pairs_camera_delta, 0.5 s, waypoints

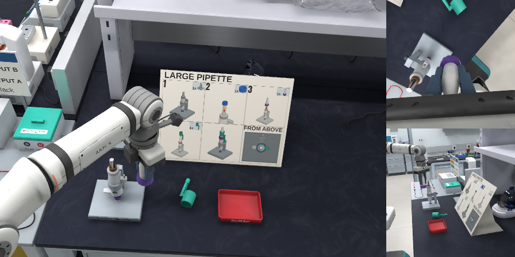R -122 107 925, -7 68 73, 62 60 -50, 26. Camera 977, 6 -68 -73

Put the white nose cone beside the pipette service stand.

position x=+43 y=+86 z=+54 rotation rx=-0.5 ry=+3.7 rz=+3.7 grip=-26
